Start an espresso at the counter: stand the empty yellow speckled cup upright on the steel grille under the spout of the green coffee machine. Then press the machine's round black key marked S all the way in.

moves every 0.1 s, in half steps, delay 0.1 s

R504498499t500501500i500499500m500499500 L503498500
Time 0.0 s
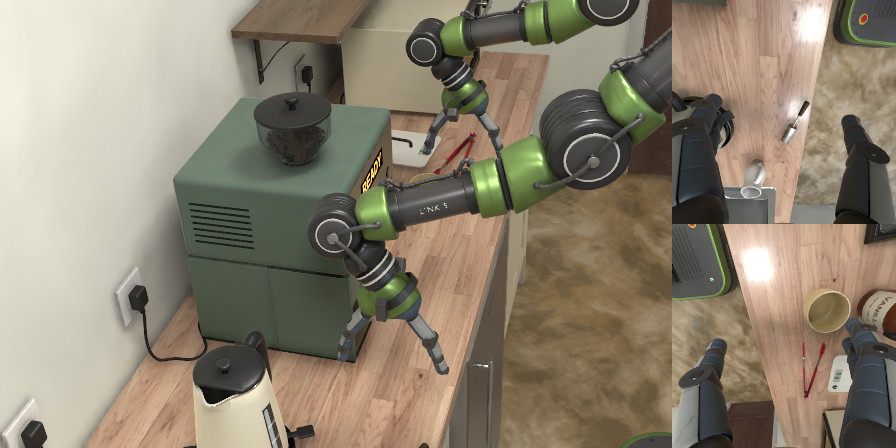C534 R552732647500600500406500534126t500425646i512574647m488574647e612646625 L506732499500600500594500466126t500575645i512426647m488426647e572647501

R506504498500502503500t500509500i500491500m500491500 L504498499
R512512496497506510500t500512500i500488500m500488500 L504498499501500502500
R519524496494512516500t500506501i500499500m500499500 L503498498502500506500
R525532494492518523500t500507501i500496501m500496501 L503498498503498508500
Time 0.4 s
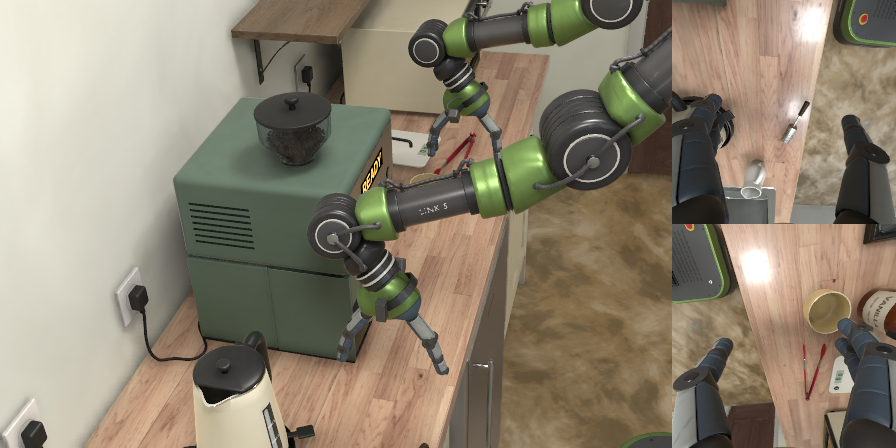C534 R552733647497600499407498536112t500435646i512564647m488564647e613647625 L506732499500600500594500466126t500575645i512426647m488426647e572647501

R527530493490522527500t500502499i500497499m500497499 L502498496503498508500
R525524494488526531500t500506501i500493501m500493501 L504498495504498509500
R519514496487528534500t500514502i500489502m500489502 L503500493505500511500
R516504498486528532500t500499500i500501500m500501500 L504498492507500513500
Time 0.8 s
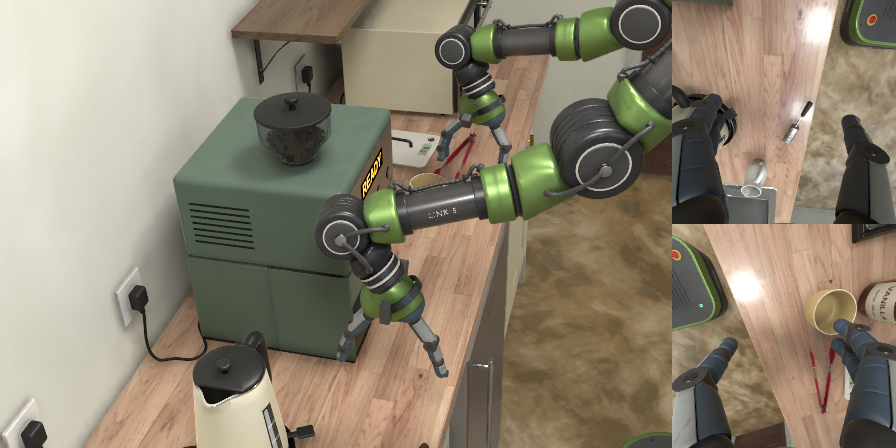C534 R556739646481598495414486549105t500439647i512561647m488561647e626657624 L506732498495600502594506467126t500575645i512426647m488426647e575650501

R509494499486528532500t500503500i500497500m500497500 L505498489507498513500
R507486500485528531500t500493498i500506498m500506498 L505494489508498514500
R506480501483530532500t500501499i500500499m500500499 L507492490507498517500
R504476502483530532500t500495499i500503499m500503499 L510490490507500517500
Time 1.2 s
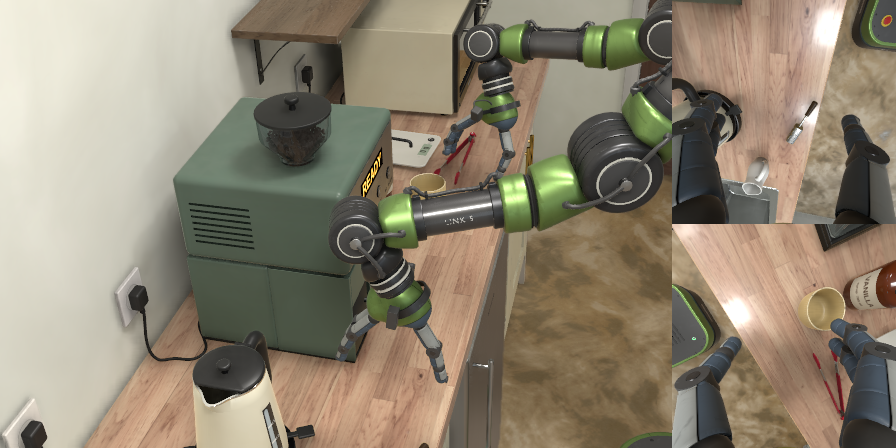C534 R557738645461592492427475564101t500441647i512560648m488560648e639664621 L506732496487599507594515468126t500575645i512426647m488426647e581655499

R501472502483530532500t500497499 L515488489508500519500
R500470503483530532500 L516484488508498519500
R500468503483530532500 L518480487507498520500
R500468503483530532500 L521476488507498520500
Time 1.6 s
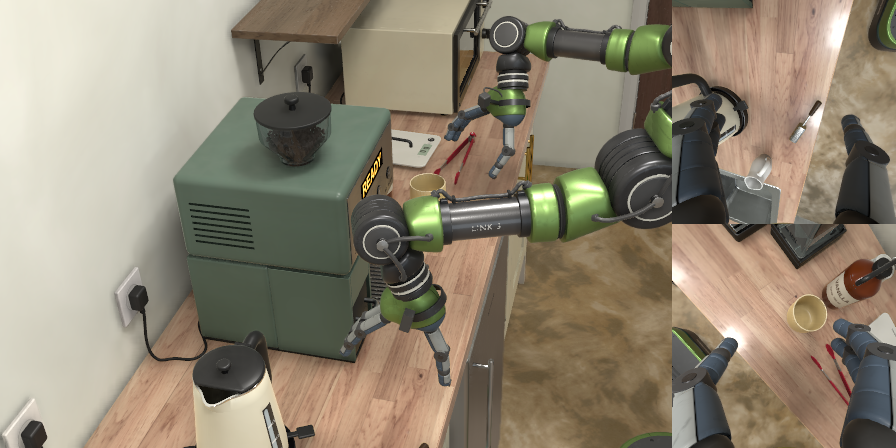C534 R556733646446583491443471577106t500438646i512561647m488561647e649668619 L508730495477597511592525469126t500575645i512426647m488426647e590661497

R498466501485530531500 L525472490507500520500
R498466501485530531500 L527468490507500520500
R498466501483530532500 L530464491507500520500
R498466501483530532500 L533462491507500520500
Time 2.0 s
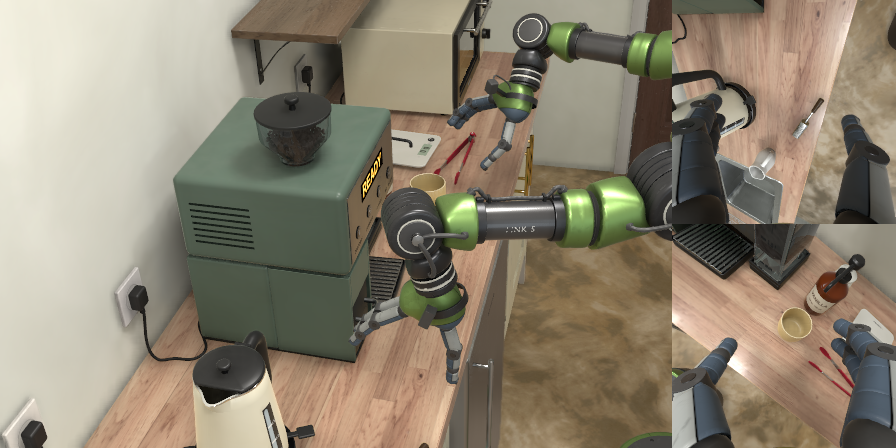C534 R555727646428570496467471590106t500438646i512561647m488561647e658671614 L512725493465592515588538471126t500575645i512426647m488426647e601666496

R497464502483530532500 L534462493506500518500
R497464502483530532500 L535460494504500519500
R497464502482530530500 L535460494503502518500
R498464501482530530500 L536458496504502516500
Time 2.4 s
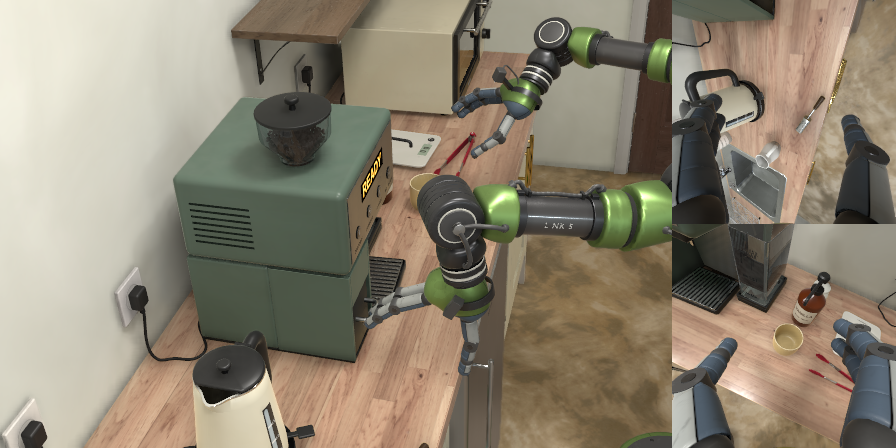C534 R554720647417555504489476596106t500438646i512561647m488561647e665672610 L517718492454587518583549473126t500575645i512426647m488426647e612670496

R497464500482530530500 L536458496503502515500
R497462500485530531500 L535460497503500515500
R497464500485530531500 L533464498502500513500
R498466501484528529500 L530466498503500510500
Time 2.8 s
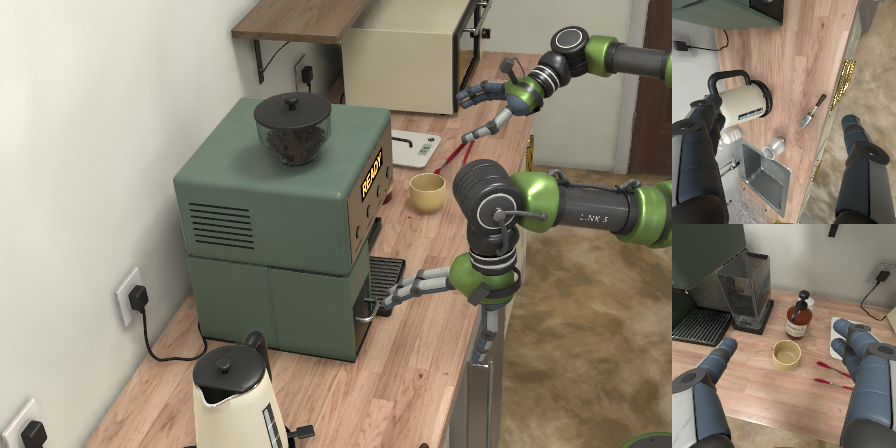C534 R553714647410541515510486599106t500438646i512561647m488561647e671673605 L523711491446582520578557473126t500575645i512426647m488426647e622672497

R497470502486524525500 L526470499501500509500
R498474501488520521500 L522474499501502509500
R498480501492516516500 L518480502
R500486500494512512500 L513484501501500504500
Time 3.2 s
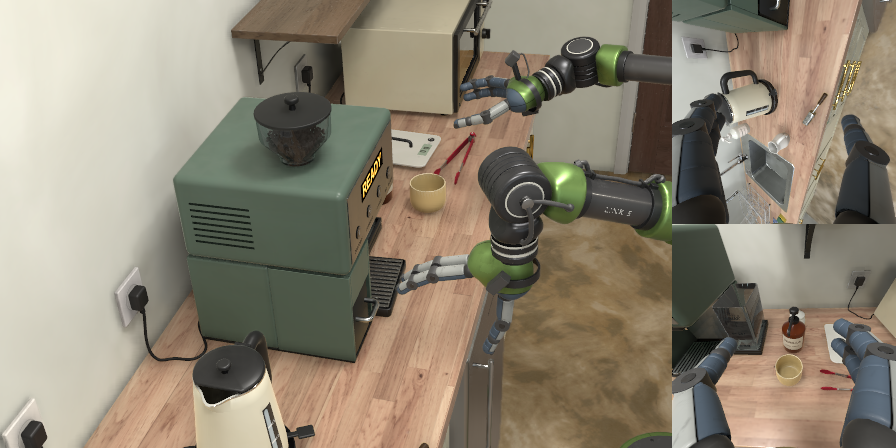C534 R552709648408530524524496597106t500438646i512561647m488561647e676673601 L527707491442579521575561474126t500575645i512426647m488426647e628672498

hold
L504496499501500502500
hold
hold
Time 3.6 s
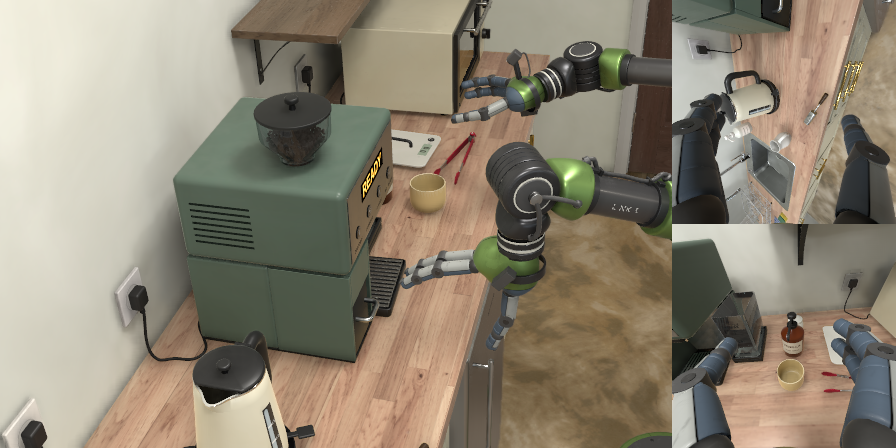C534 R552707648408526528529500596106t500438646i512561647m488561647e677673601 L528705491441578521573563474126t500575645i512426647m488426647e630673498

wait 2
L504498499
R504496499
L504498499
hold
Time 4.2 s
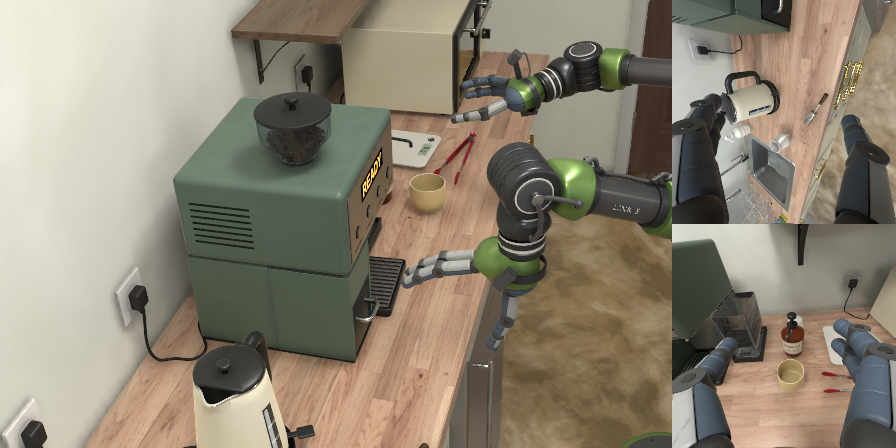C534 R552707648408526528529500596106t500438646i512561647m488561647e677673600 L528705491441578521573563474126t500575645i512426647m488426647e630673498

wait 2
R502502499 L503502500
R502512499e500512500 L503512500e500512500
R503526500e500528500 L503526500e500528500
R503540500e500544500 L502540499e497544500
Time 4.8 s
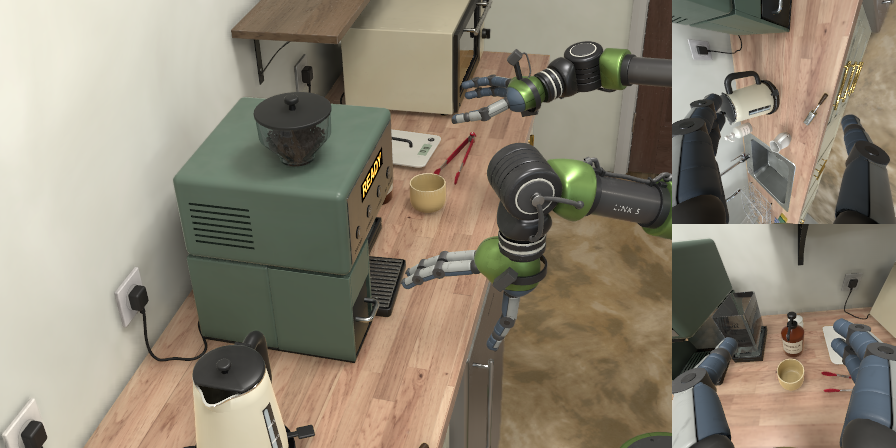C534 R552707648408526528529500596106t500438646i512561647m488561647e677673600 L528705491441578521573563474126t500575645i512426647m488426647e631673498

R503552500e500550500 L502552499e500550500
R502562499e498552501 L502560499e501552502
R502560499e498552501 L503560500e503552500
R502554499e498552501 L503554500e500552500
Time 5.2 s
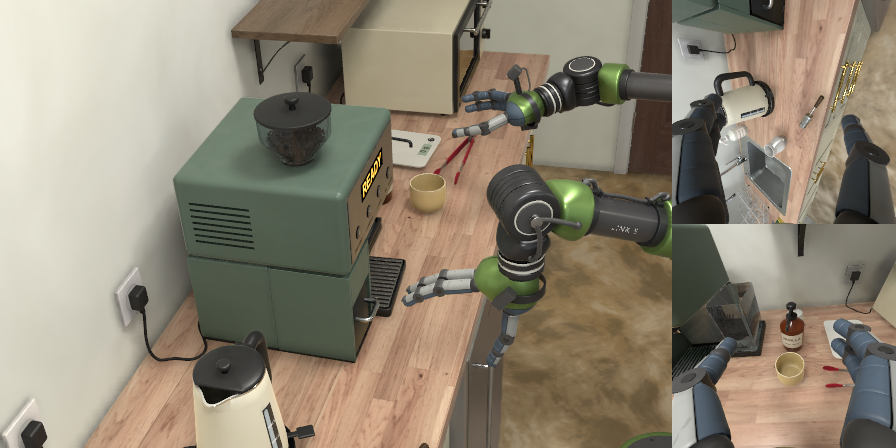C534 R552716648408526528529500596106t500438646i512561647m488561647e677681600 L528714491441578522573563474126t500575645i512426647m488426647e631681498

R503548500e500552500 L503550500e500552500
R503548500e500552500 L502550499e497552500
R503550500e500552500 L502550499e497552500
R502550499e500552500 L502550499e497552500
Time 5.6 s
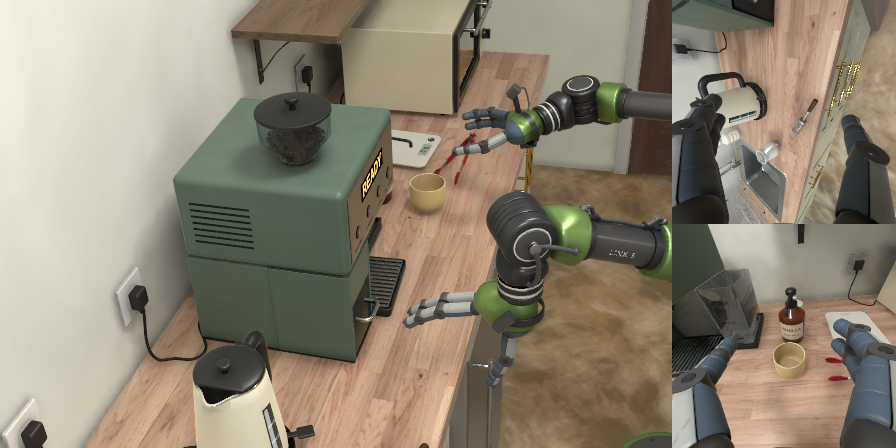C534 R552726648408526528529500596106t500438646i512561647m488561647e677690600 L528724491441578522573563474126t500575645i512426647m488426647e631690498

R500550500e500552500 L503548500e497552500
R502550499e500552500 L503550500e500552500
R503550500e500552500 L503550500e500552500
R503550500e500552500 L502550499e497552500
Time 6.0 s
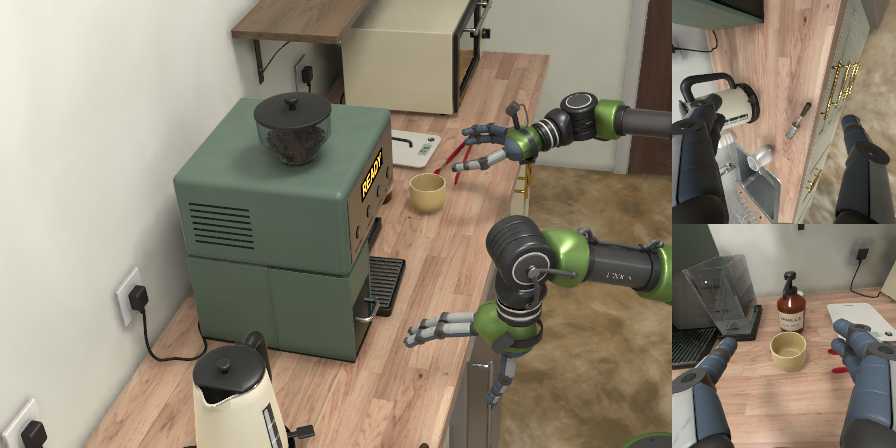C534 R552735648408526528529500596106t500438646i512561647m488561647e677699601 L528733491441578522573563474126t500575645i512426647m488426647e631699498

R503552500e500552500 L502550499e497552500
R500546500e500552500 L502546499e497552500
R500536500e502550499 L502536499e494550499
R500520500e502534499 L500522500e494534499
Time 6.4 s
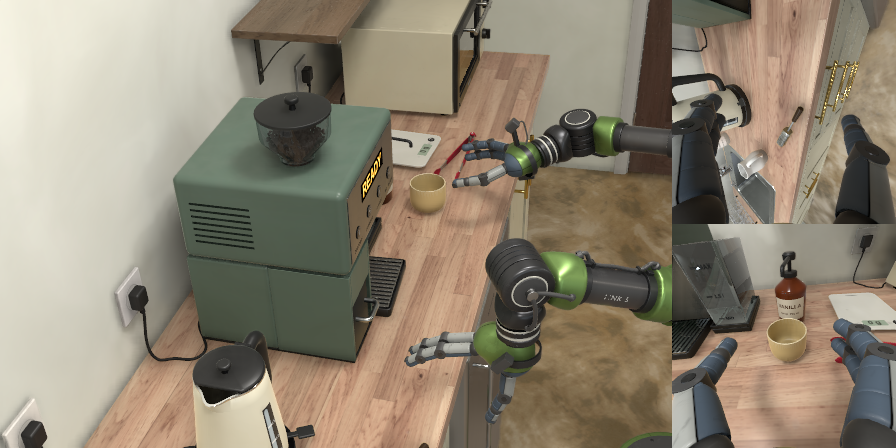C534 R552744648408526528529500596106t500438646i512561647m488561647e677708600 L528742491441578522573563474126t500575645i512426647m488426647e631708498

hold
L503500500
hold
hold
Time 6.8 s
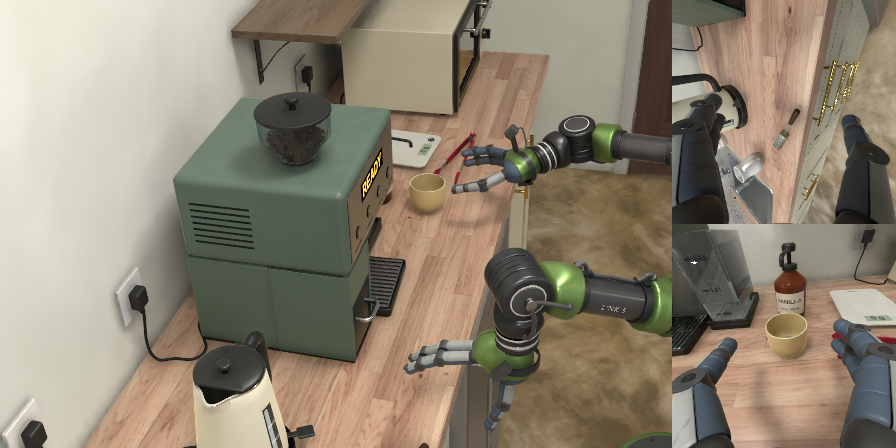C534 R552746648408526528529500596106t500438646i512561647m488561647e678713600 L528744491441578521573563474126t500575645i512426647m488426647e630713498

R503500500
hold
R494508502i500499500m500499500
R482522506t500501500i500500499m500500499
R463540514t500502500i500499500m500499500
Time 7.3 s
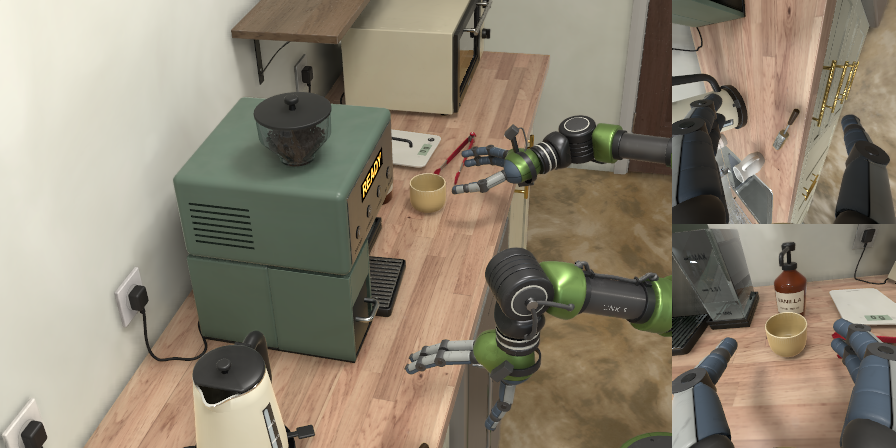C534 R552747648408526528529500596106t500438646i512561647m488561647e677713600 L528744491441578521573563474126t500575645i512426647m488426647e631713498

R448556520t500508501i500495501m500495501
R438558523t500505500i500495500m500495500
R435552522t500504500
R442538519500500500500t500503499i500497499m500497499
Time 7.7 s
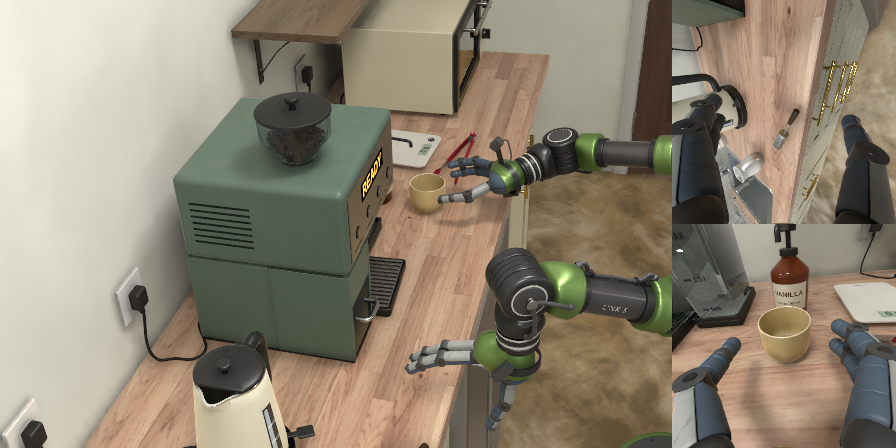C534 R544755651408526528529500596097t500443646i512557647m488557647e668713607 L528744491441578521573563474126t500575645i512426647m488426647e631713498

R456526514t500504500i500495500m500495500
R471514508t500511500i500488500m500488500
R486504505t500512500i500488500m500488500
R494500502t500511500i500488500m500488500
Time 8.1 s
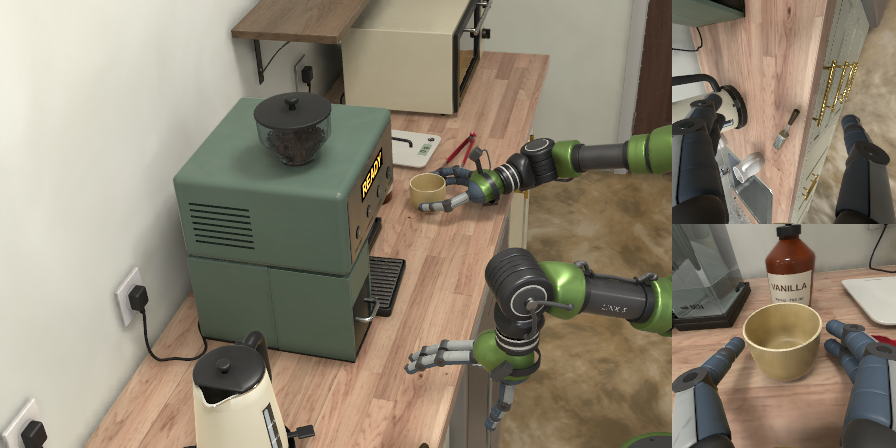C534 R535761653408526528529500596089t500447646i512553647m488553647e658711613 L528744491441578521573563474126t500575645i512426647m488426647e631713498

Rt500504500i500496500m500496500
Rt500510499i500493500m500492500
Rt500516498i500489499m500488499
Rt500517498i500488499m500487499
